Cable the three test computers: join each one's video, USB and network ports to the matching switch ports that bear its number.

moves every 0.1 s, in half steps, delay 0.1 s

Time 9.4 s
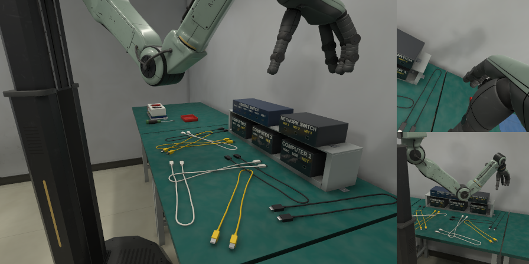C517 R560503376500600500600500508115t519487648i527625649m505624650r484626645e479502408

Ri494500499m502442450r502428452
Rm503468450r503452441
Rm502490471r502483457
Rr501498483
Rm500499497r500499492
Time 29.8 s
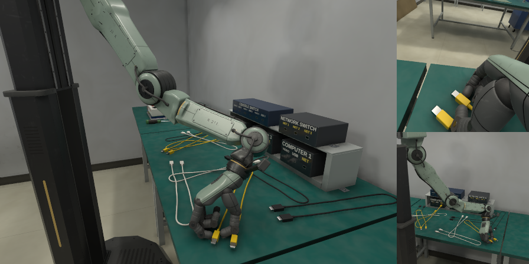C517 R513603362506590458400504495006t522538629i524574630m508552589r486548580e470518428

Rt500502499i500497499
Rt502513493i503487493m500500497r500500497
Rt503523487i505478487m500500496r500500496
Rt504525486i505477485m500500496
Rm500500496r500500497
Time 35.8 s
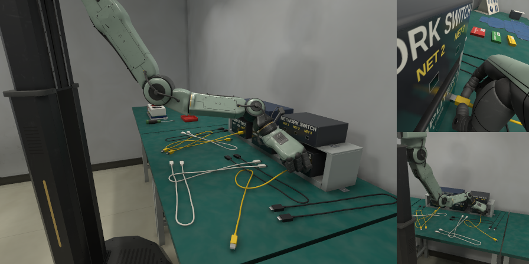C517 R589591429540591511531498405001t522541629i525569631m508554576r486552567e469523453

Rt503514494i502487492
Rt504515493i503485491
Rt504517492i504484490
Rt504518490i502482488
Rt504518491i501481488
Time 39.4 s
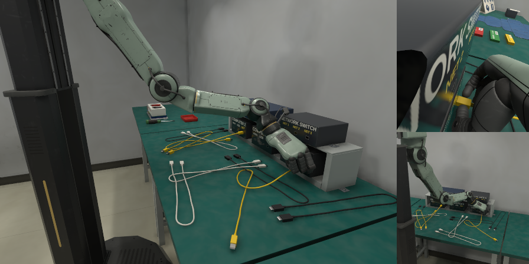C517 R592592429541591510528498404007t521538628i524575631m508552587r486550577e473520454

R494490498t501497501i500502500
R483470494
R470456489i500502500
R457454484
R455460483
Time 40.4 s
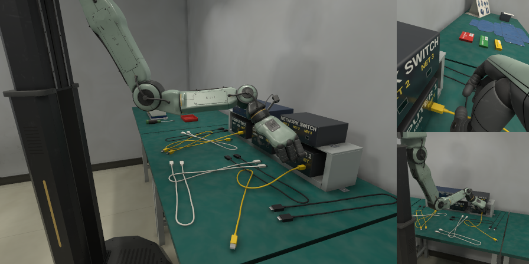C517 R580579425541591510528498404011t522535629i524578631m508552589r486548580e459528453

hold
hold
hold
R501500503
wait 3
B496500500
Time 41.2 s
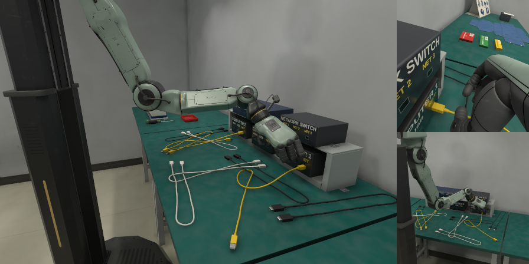C517 R581579426541591510528498404011t522535629i524578631m508552589r486548580e459528453

B486500500
B472500501
B461500501
B454500500
B454500500
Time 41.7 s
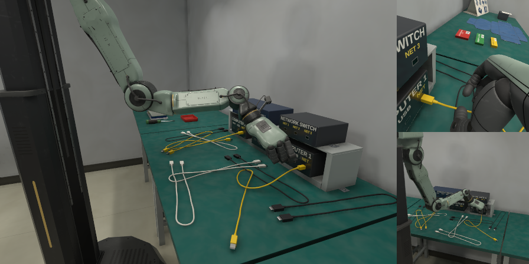C517 R570580425540591510528498404011t522535629i524578631m508552589r486548580e448527452

B460500500
B470500501
B484500500
hold
hold
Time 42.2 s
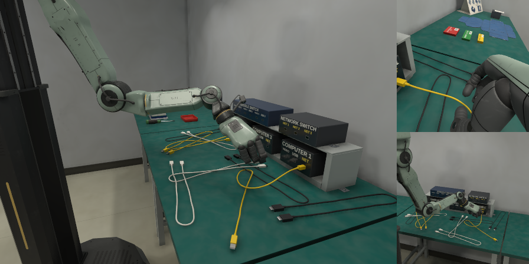C517 R550579424541591510528498404011t522535629i524578631m508552589r486548580e429528450

hold
hold
hold
R483496506500490500500
R470500517500478500500
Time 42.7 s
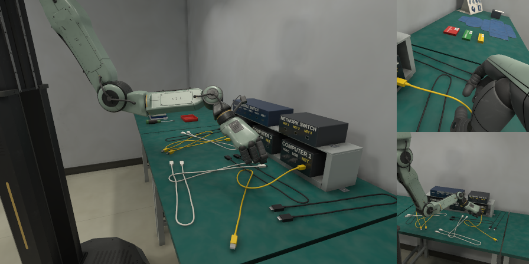C517 R551579423541591510528498404011t522535629i524578631m508552589r486548580e430528450

R453502523502466501500
R438502529502458501500
R433502533502454501500
R432506535502452501500
R434510534502452501500
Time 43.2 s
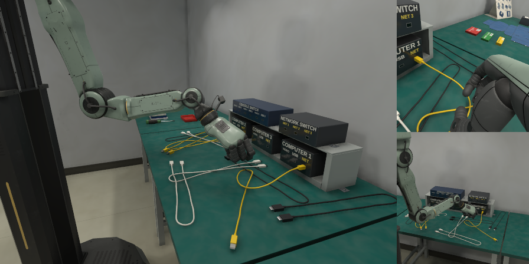C517 R537579431534591523558499418011t522535629i524578631m508552589r486548580e411533450

R434512534502452501500
R434512534501452503500
R434514534501452503500
R436516534502452501500
R436516536504454501500
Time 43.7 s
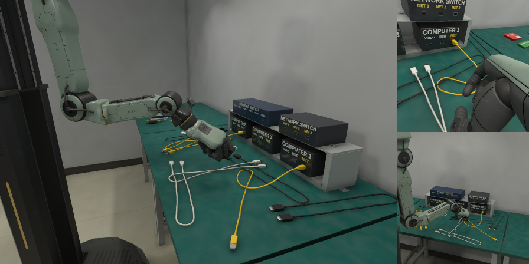C517 R518582441519591536588500452011t522535629i524578631m508552589r486548580e395536451

R434518535503454503500
R434520534501452503500
R436524534501452503500
R436526534501452504500
R444524531501458504500
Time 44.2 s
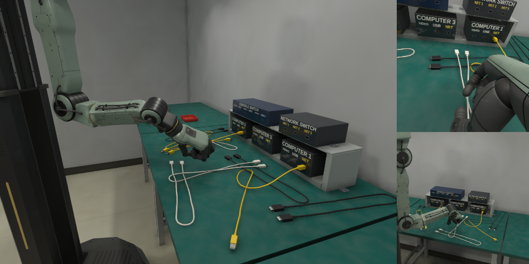C517 R499588451501591541600501496011t522535629i524578631m508552589r486548580e387536453

R454522526501466503500
R465518519501474503500
R474512512501482503500
R487506506
R497502503499498502500
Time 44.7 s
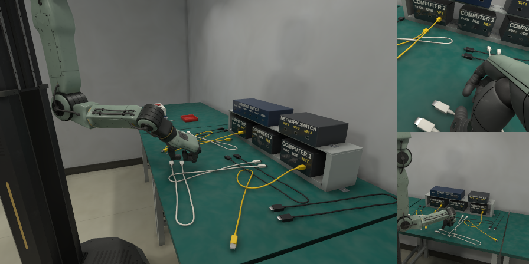C517 R487593457488591539597502525011t522535629i524578631m508552589r486548580e385536454

hold
hold
R497506508
R494514517
R492522527
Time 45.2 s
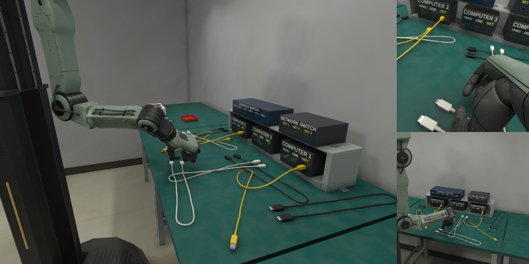C517 R486593458487591538597503526011t522535629i524578631m508552589r486548580e385536454

R493528531
R493530525
R495530513502502501500
R499524504
R500516500500500500500
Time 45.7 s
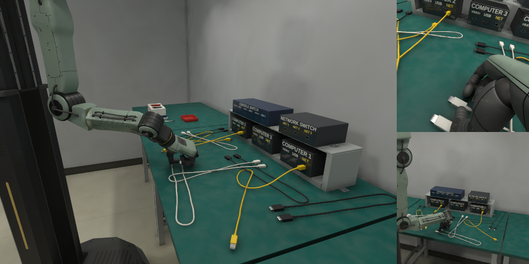C517 R484601465486591539597504526011t522535629i524578631m508552589r486548580e383536455

R500508500
hold
hold
Rt500504500i500497501
R500504500t500505500i500496501
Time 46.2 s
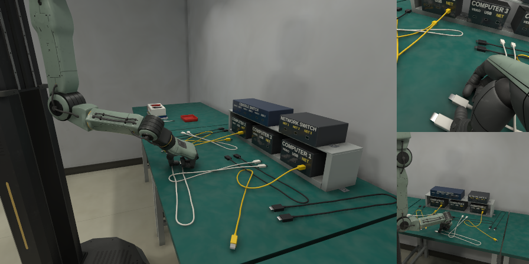C517 R484603465487591539597503526011t523535629i524577630m508552589r486548580e383536454

Ri500495500
R496506499i500495500
Ri500495500
Rt499497500i500499500
Rt500508495i502490495m500500498r500501498
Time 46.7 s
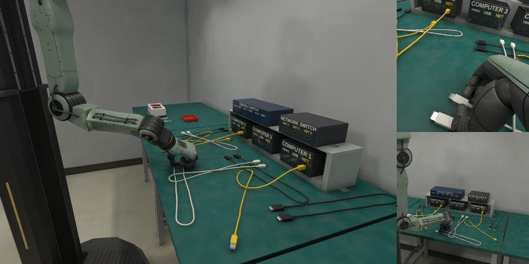C517 R485602465487591539597503525003t523539629i524572631m508552589r486548580e383536454

Rt502519490i504481489m500500496r500500496
Rt503526485i505476485
Rt503525486m500500496r500500497
Rt503526486m500500496r500500497
R497504501t503526485i505475484m500500496r500500497
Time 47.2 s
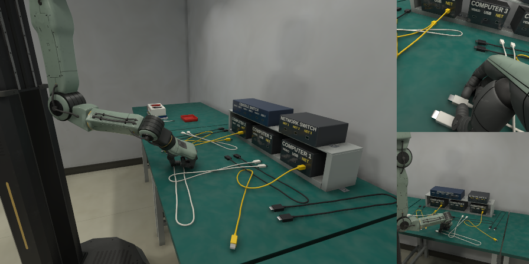C517 R485603465487591539597503525002t522540628i525570630m508552585r486548575e383536454

Rm500500496r500501497
Rt504527484m500500496r500501497
hold
Ri505474483m500501497r500501497
hold
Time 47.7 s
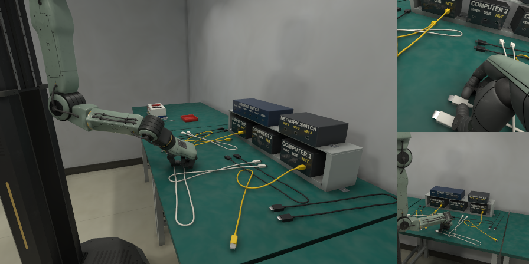C517 R485602465487591539597503525002t522540628i525570631m508552578r486549571e383536454

hold
R499484497t504525485i505476484m500501499r500502499
R503462492499502502500t503524487i504477486
R524450481500518500500t503522488i504479486r500501499
R540450472501534498500t503518491i504483489m500501498r500501498
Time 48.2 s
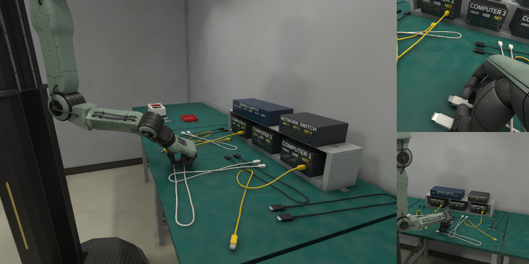C517 R485599464487591539597504525002t522540629i524570632m508554576r486552568e383536455

R550460467501542498500t503513494i502486492
R553472466502544501500
R555480467500546500500t503515493i503485491m500500501
R554484469499546497500t503517491i504484490m500499501r500499501
R552486468499546497500t503519490i504482489
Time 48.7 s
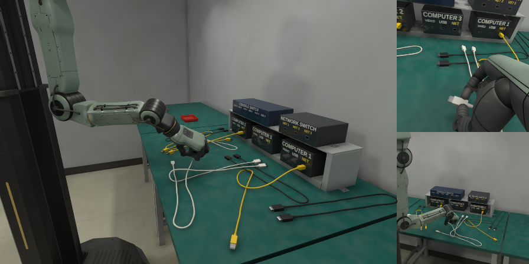C517 R499589455503591542599504486003t521540629i524570632m508555574r486553566e384536454

R552486468501546498500t503521489i504480487
R554488469501546498500t503520489
R554490469499546497500m500500501
R554490469499546497500
R552492470498546499500
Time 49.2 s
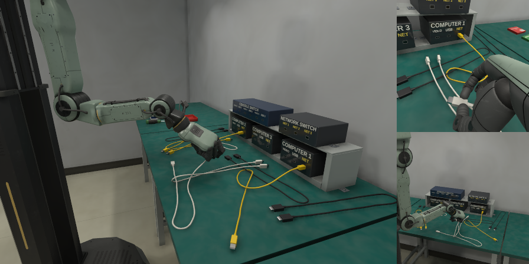C517 R515585446522590537583502445002t521541629i526570632m508554575r486552567e390536452

R553494471498546499500
R554496469498546499500
R554498469498546499500
R553498471498546499500
R546500474498540499500
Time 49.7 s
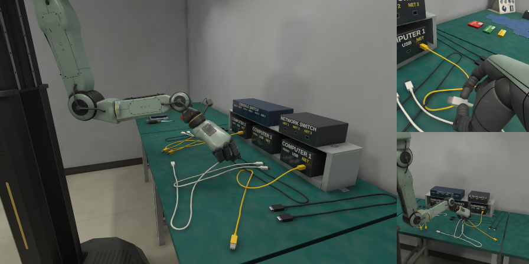C517 R530584437536590523552501415002t521541629i526570632m508554576r486552567e404535452

R537502480498532499500
R529502485498524499500
R519500488498518499500
R508500495t503516492i502484490m500500499
R503500499500502500500t502511495i501488493r500501499
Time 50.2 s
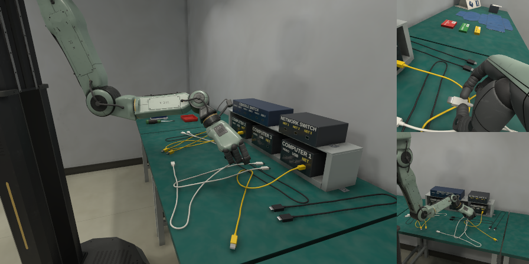C517 R540584431542590511525500403002t521541629i526570632m508554576r486552567e419532453

R500498500t502509496i501490494
Rt502510496
Rr500499501 B501500500
B509500500
B522500500
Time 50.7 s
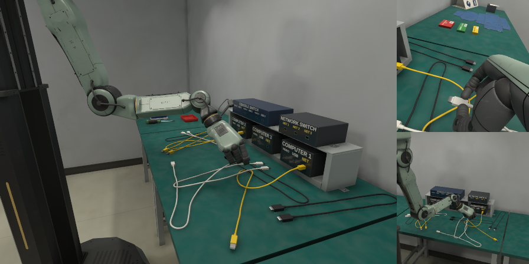C517 R541584431542590511525500403003t521540629i524570632m508554575r486552566e419531453

B535500500
B540500500
B537500500
B527500500
B513500500
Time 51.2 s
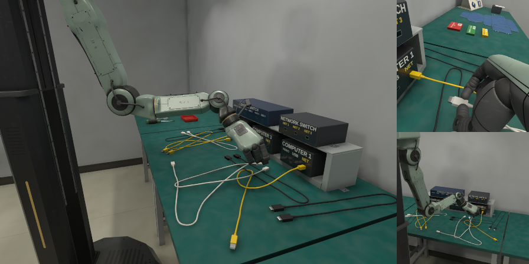C517 R559585432542590511525500403003t521540629i524570632m508554575r486552567e436531454

hold
hold
hold
hold
hold
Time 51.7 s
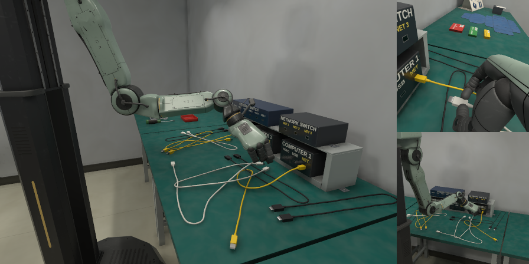C517 R561583432542590511525500403003t521540629i524570632m508554575r486552567e440531454

hold
hold
hold
hold
R517504506
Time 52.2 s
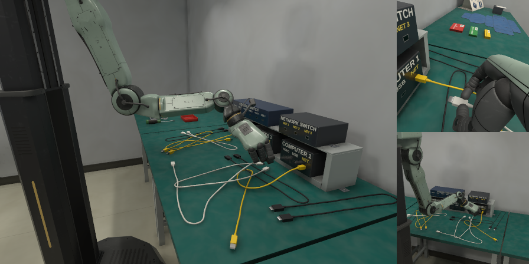C517 R561584432542590511525500403003t521540629i524570632m508554575r486552567e440531454

R534506512
R549516518t501511495i502489494m500500501
R558526521t501510495i502490494
R556524521t501511495i502489494
R547520517t503513494i503487493
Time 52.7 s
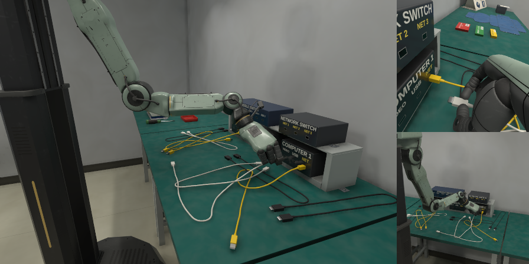C517 R571587436542590511525500403002t521540629i524570632m508554576r486552567e451527456

R534514512t503515493i503485491
R523508508t503516492i503484490
R511504504
Rt502511495i502489494m500500499r500501499
Rt502510496i501490494
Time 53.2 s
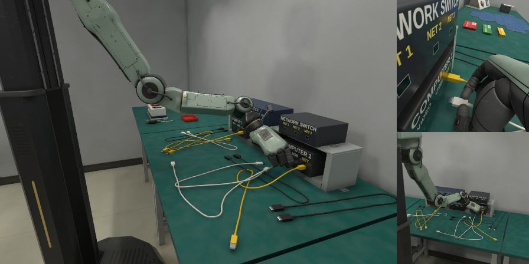C517 R580591439542590511525500403002t521541629i525570632m508554576r486552567e461522457

hold
Rr500500501
hold
hold
R501500498
hold
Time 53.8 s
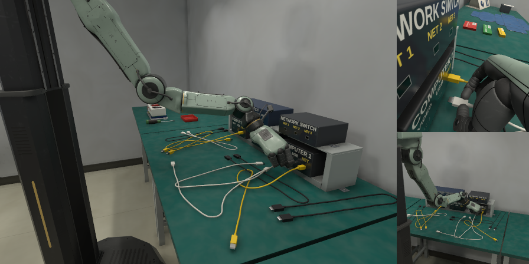C517 R580591439542590511525500403002t521540629i524570632m508554575r486552567e461522457

hold
hold
R508498503499502502500
R516496504497502503500
R516496504497502503500t502511495i502489494m500500501
R511498504t502510495i502490494
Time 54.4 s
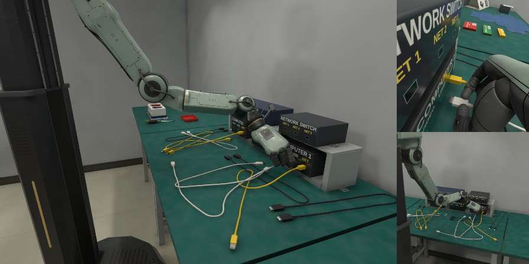C517 R582591439541591509524499403002t521540629i524570632m508554575r486552567e464520457

R509498503499500502500
R508498503t502510496
R508500503
R509500503
R507498505501504498500
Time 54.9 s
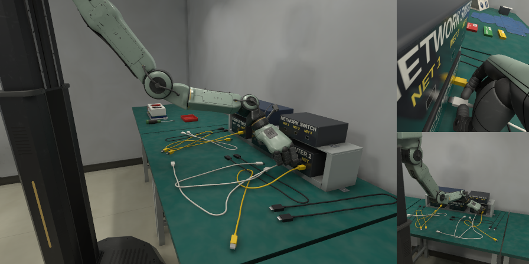C517 R584591440540591509523499403002t521540629i524570632m508554576r486552567e468518458

R507498505501506496500t502512495i502488493
R505498504501504496500t503513494i503486492
R505498504501502498500t503515493i503484491
Rt504517492i503483490
Rt504519490i504481488
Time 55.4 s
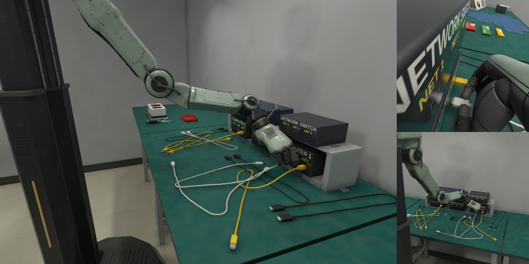C517 R585591440542591508520499402002t519541629i524570632m508554576r486552567e469517459

Rt505519490i502480487
hold
hold
hold
R502500501t508522488i504478485r500499500
